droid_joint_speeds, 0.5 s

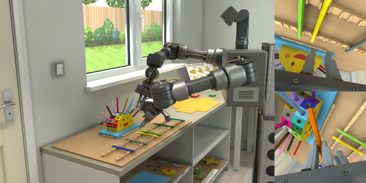R joints 99 10 -103 91 -65 -11 66, 608 -22 168, 37 18 -91, -88 -23 -41, 9. L joints 76 22 -91 109 -66 -50 150, 572 74 85, 61 -21 -77, 27 96 -5, 22. Torso joints 671. Base. Camera 284 1664 614, 19 -96 -20, -98 -19 -2

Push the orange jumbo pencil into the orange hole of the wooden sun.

[-0.13, -0.30, 0.09, -0.69, 0.23, -0.14, 0.24, 1.00, 0.07, -0.09, -0.11, 0.04, -0.15, 0.24, 0.05, 0.80, 0.003, 0.000, 0.000, 0.000]
